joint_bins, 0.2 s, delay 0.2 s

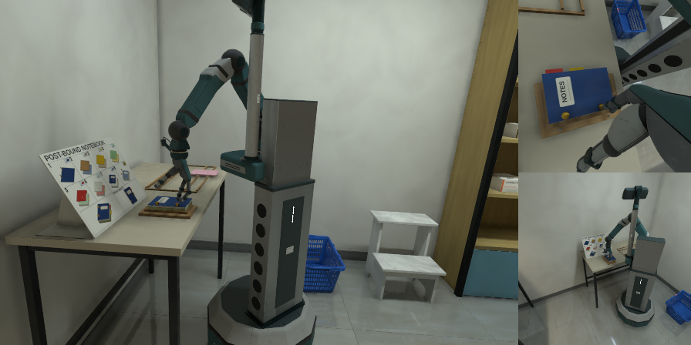R joints -94 30 113 37 -170, 47 477 100, 6 60 -80, -8 -79 -60, 92, tips 16 -8 124, 21 97 127, 4 101 125. Torso joints 637. Base. Camera -1004 956 477, 73 -64 -25, -65 -76 6

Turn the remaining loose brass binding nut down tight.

129 132 126 126 128 244 128 128 128 128 128 128 128 128 128 128 128 128 128
